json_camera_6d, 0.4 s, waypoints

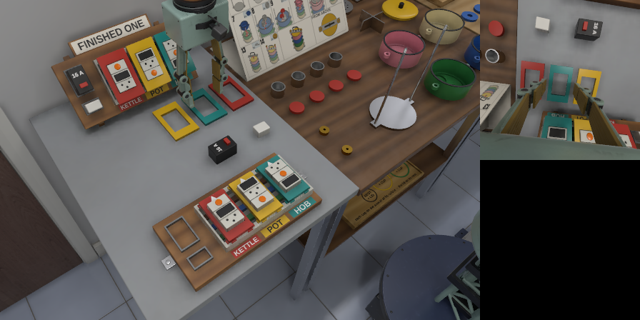R -93 -176 997, 0 63 78, -80 47 -38, 76. Base. Camera 747, 1 -61 -79
{"arm": {"position": [-0.093, -0.176, 0.997], "rotation": [0.599, 0.623, -0.503, -0.801, 0.466, -0.375], "gripper": 0.076}, "base": [0.000, 0.000, 0.000]}

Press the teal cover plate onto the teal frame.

{"arm": {"position": [-0.096, -0.172, 1.007], "rotation": [0.598, 0.639, -0.484, -0.801, 0.465, -0.376], "gripper": 0.076}, "base": [0.000, 0.000, 0.000]}
